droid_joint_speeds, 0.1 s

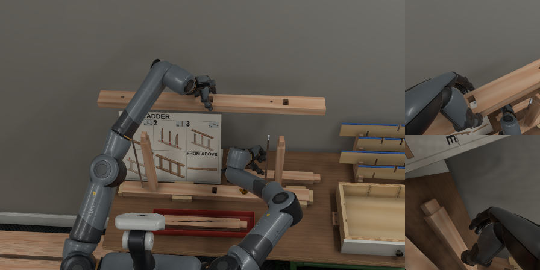R joints 81 57 -99 83 43 -62 55, 728 -319 93, 0 -56 -83, 100 1 0, 49, tips 17 14 124, 26 79 125, 6 79 124, -13 40 67. L joints 125 20 -70 24 -85 82 -139, 639 -133 531, 0 -31 -95, -100 0 0, 51, tips 17 -18 123, 27 -86 125, 6 -86 124, -14 -43 56. Torso joints 523. Base. Camera -587 -267 1692, 68 9 -73, 9 -100 -5

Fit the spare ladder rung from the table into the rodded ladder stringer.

[0.00, -0.05, -0.21, -0.23, 0.03, 0.27, 0.03, 0.49, 0.000, 0.000, 0.000, 0.000, 0.000, 0.000, 0.000, 0.000, 0.000, 0.000, 0.000, 0.000, -0.02, 0.05, 0.00, 0.10, -0.01, -0.01, 0.05, 0.62, 0.000, 0.000, 0.000, 0.000, 0.000, 0.000, 0.000, 0.000, -0.010, 0.000, 0.000, 0.000, 0.009, 0.000, 0.000, 0.00]
